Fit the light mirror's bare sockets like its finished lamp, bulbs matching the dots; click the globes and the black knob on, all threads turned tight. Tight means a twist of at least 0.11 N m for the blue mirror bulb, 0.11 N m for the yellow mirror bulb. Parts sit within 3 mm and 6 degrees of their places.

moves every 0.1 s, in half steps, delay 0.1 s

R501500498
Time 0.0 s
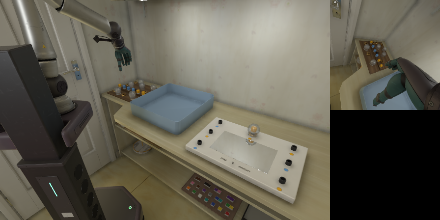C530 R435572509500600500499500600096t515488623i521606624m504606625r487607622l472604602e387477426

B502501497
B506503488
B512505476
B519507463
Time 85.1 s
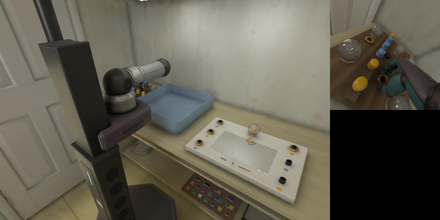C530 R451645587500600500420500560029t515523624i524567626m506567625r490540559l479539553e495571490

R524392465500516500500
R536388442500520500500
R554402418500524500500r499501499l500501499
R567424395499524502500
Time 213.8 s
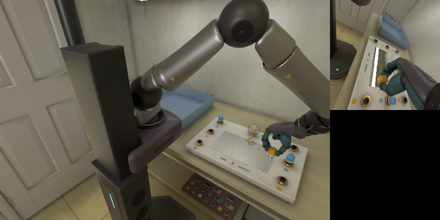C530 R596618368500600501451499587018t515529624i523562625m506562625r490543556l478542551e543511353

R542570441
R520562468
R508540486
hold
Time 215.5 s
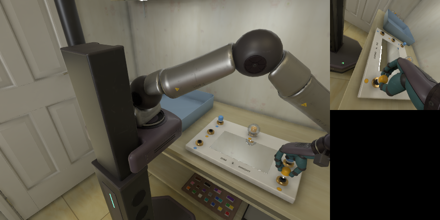C530 R603631358500600500449500586018t515529624i523562625m506562625r490543556l478542551e551526349

R499512502
R498516499t500520494i499490497
R498516499
hold
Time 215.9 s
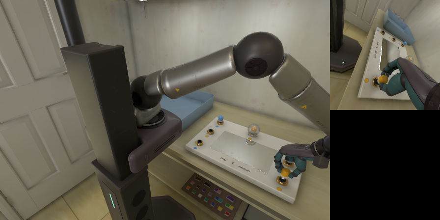C530 R603633358500600500449500586018t514529624i523561625m506562625r490543556l478542551e552528349

R497506501
hold
hold
hold
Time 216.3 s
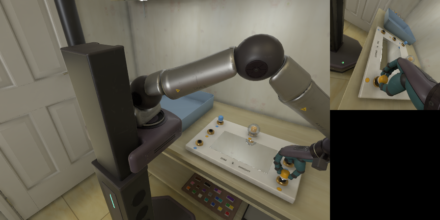C530 R603634358500600500449500586018t514529624i524561625m506562625r490543556l478542551e552528348

R497500501500504500500
R497500501500512500500
R497500501500530500500
R499500502500552500500
R499500502500584500500t503521493
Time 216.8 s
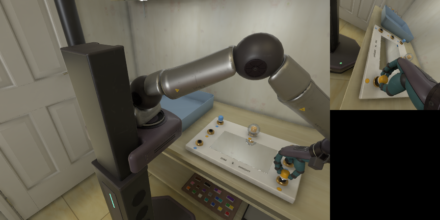C530 R603634358500600500461500592018t513529624i524561625m506562625r490543556l478542551e551527347

R499500502500612500500
R499500502501632498500
R500500500501642498500
R500500500501644498500
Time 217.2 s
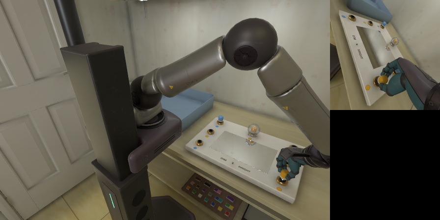C530 R603634359500600500516500599018t514528624i524561625m506562625r490543556l478542551e544520343

R500500500500642500500
R500500500500630500500
R501500498500614500500
R498502499500602500500m500491496
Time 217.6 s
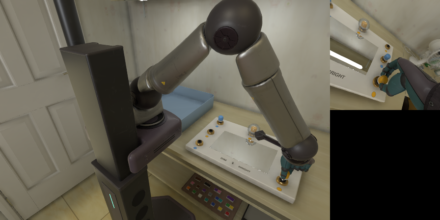C530 R603634359500600500579499561018t514528624i524560625m506561625r490543556l478542551e534511340

R496504500499600502500e430556395
R496502498499602502500e445568401
R496500498499608502500e483550447
R499500497500620500500e535514515
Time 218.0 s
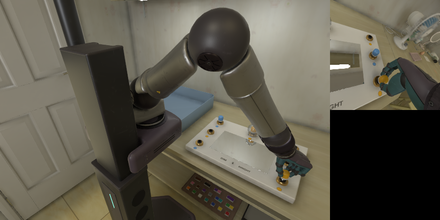C530 R603634359499600500600501509018t513530624i524561625m506563625r490543556l478542551e525515329

R501500498499632497500t505519494m500488495e569498557
R501500498497640496500
R501500498496644498500e590520568
R500500500498646499500
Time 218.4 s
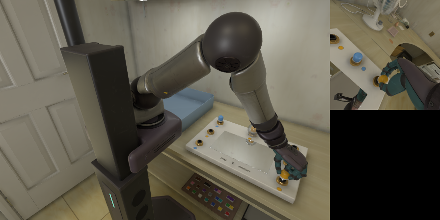C530 R603634358500600501581501441018t515529624i524562625m507562625r490543556l478542551e531517332

R500500500497646501500
R498500499497646501500e578556550
R497500501499644502500t502522493m500491496
R497500501499644502500
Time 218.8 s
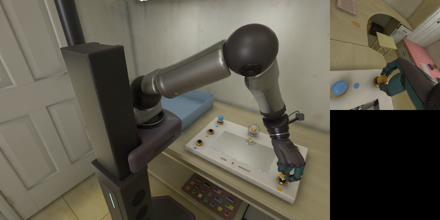C530 R603634358501600501504501400018t515528624i524561625m507561625r490543556l478542551e547525343

R497500501499646502500
R499502502499646502500
R500502500500646500500e530572503
R498502499500646500500
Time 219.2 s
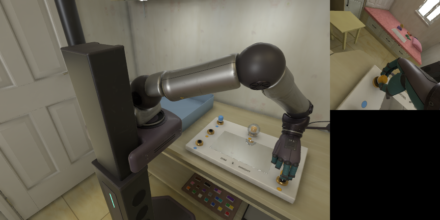C530 R603635358500600500438500421018t515528624i524561625m507562625r490543556l478542551e553533346

R498502499502646501500
R498502499502646501500
R498502499502646501500e481552451
R498502499500646500500
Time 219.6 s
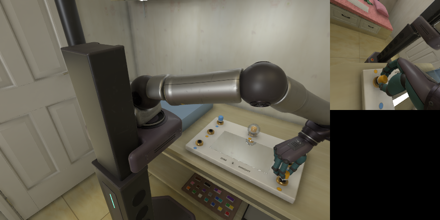C530 R603635358500600500401500489018t515528624i524561625m507562625r490543556l478542551e555542344

R498502499500646500500
R498502499500646500500e434520413
R498502499502634501500e426518411
R498500499503594499500t505522493m499491497
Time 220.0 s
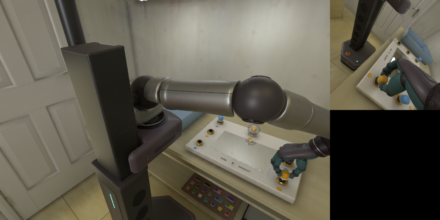C530 R603635358500600499422501563018t513528624i524560625m507562625r490543556l478542551e549547334

R498500499503554499500
hold
hold
hold
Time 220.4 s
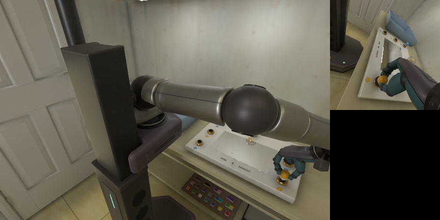C530 R603635358500600501446499584018t513528624i524560625m507562625r490543556l478542551e541548325

hold
R501500498498498499500t504515496i499495498m499494497
R501500498498496499500t501504499i500499499m500498499
R501500498498486499500t500498500i500501500m500502500
R501500498499472497500t500497500i500503500m501504500
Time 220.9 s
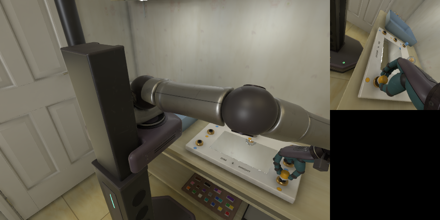C530 R603635358499600500445499584020t513527624i524561625m507562625r490543556l478542551e542548326

R501500498499436497500t500494500i500508500m500508500r500499501l500500501
R503500499501400498500t501495500i500508500m500507500r500498504l501498503
R502500501500372500500t501499500l501497504
R502500501499360502500r500499506l500499504
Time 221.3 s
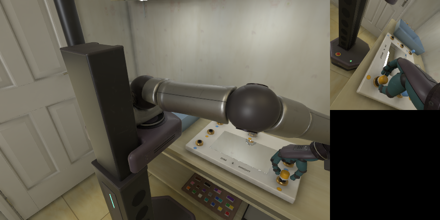C530 R603635358501600500424500565032t514522624i524568625m507569625r490542557l478541552e546549330

R500498500497354501500t501502500m499500500r500499505l500500503
R500496500497352501500r500499504l500500502
R500496500498352499500l500500502
R500498500498352499500r500500502
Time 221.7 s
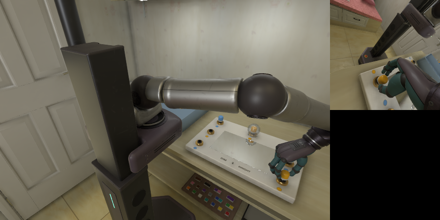C530 R603635358500600500400501493032t515523624i524570625m506571625r490540564l478540557e554547340

R500498500497352501500l501500502e490446510
R500498500497354501500
R499496502499354502500
R497496501500354500500
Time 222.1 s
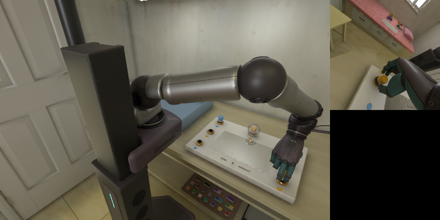C530 R603635358501600500437501423032t515523624i524570625m506571625r490540566l479539559e553538343

R497498501500354500500e446438466
R496498503498354499500
R496498503498352499500e427448450
R495498504498352499500
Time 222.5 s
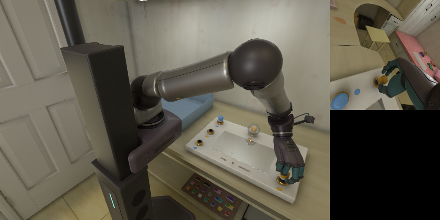C530 R604635358500600501512501401032t515523624i524570625m506571625r490540566l479539559e546528339

R495498504500352500500e417446456
R496498503498354499500e430426491
R495496502500354500500e442424509
R493498501500354500500
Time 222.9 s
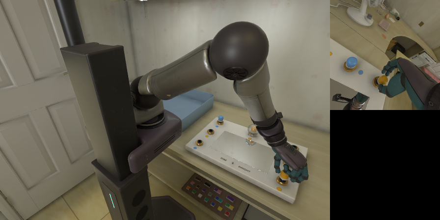C530 R604635358500600500586500449032t515523624i524570625m506571625r490540566l479539559e532516334

R493498501500354500500
R492498498500354500500
R495498497500354500500e495516484
R494500494500354500500
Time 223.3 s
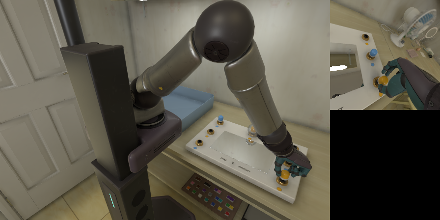C530 R604635359500600499596500527032t515523624i524570625m506571625r490540566l479539559e527513332

R496498495502354501500
R498498495502354501500
R498498495502354501500
R498500495500354500500
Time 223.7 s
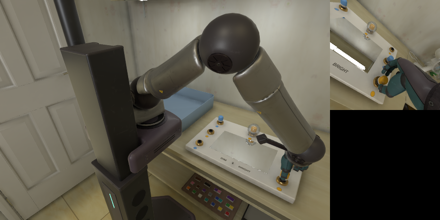C530 R603635359501600500555500583032t515523624i524570625m506571625r490540566l479539559e531519330

R500498496500354500500
R502498496499354502500
R503498499499354502500
R503498499499356502500
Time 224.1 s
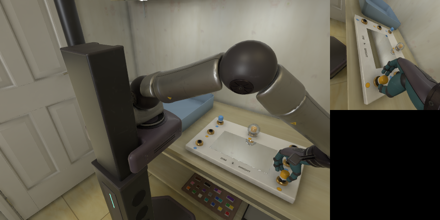C530 R603635358501600500468500595032t515523624i524570625m506571625r490540566l479539559e545532336

R504498502499356502500
R504498502499358502500
R504498502499376502500
R504498502499396502500
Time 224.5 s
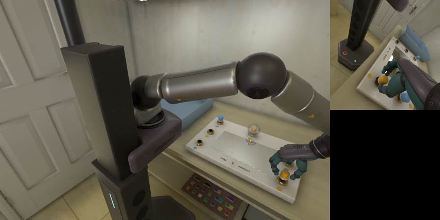C530 R603635358501600500414500552032t515523624i524570625m506571625r490540566l479539559e553537344

R501498503499414502500e514510519
R501498503500426500500e499534477
R502498501500450500500e492536466
hold
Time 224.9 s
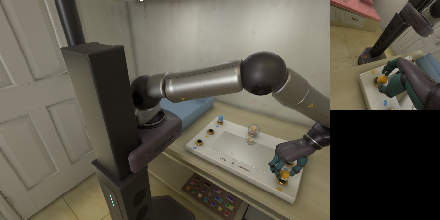C530 R603635358499600500400499501032t515523624i524570625m506571625r490540566l479539559e557539349

hold
R499498502
hold
hold
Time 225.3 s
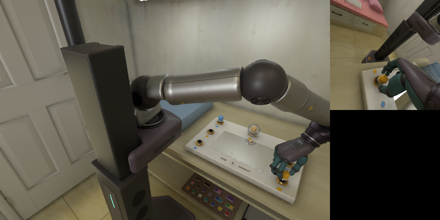C530 R603635358500600500401500489032t515523624i524570625m506571625r490540566l479539559e556542346

R496500500t500505500i500495501m500495500
Ri500491501
R496500498500502500500i500496500m500495500
Rt500499500i500495500m500495500
R496498498500504500500t501505499i499496499m500498499
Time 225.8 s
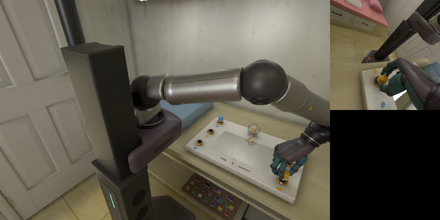C530 R603635358500600500401500489023t515527624i524564626m506566626r490540566l479539559e556542345

R497498501501510498500t502515496i499491497m500494497r500500498l500500498
R497498501499528497500t502524493i498489496m500491496r500500497
R497498501498550499500l501500497
R497498501500582500500t503523492i498488496m500491496r500500497e480520462
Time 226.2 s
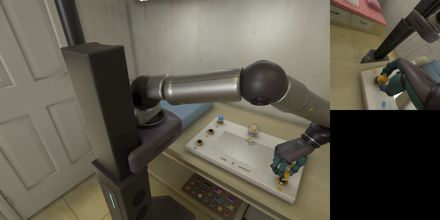C530 R603635358500600500400500495018t514528624i524561625m506562624r490540564l479540558e555542345

R497498501500612500500t503519494i498490497m500492497r500500497l501500498
R497498501503630499500t503521493i498489497m499491497r500500497l500500498
R497498501502640501500t504524492i498487496m499490496r500500497l500500498
R497498501502644501500t504526490i498486495m499489495l500500498
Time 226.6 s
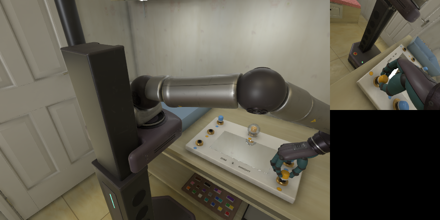C530 R603635358501600499411501546018t514529624i524561625m506563625r491540561l479540555e551544338

R497498501502646501500r499501497l500501498
R497498501501646498500t504525491i497487495
R499498502501646498500
R499498502501646498500m500490496r500501499l500501499
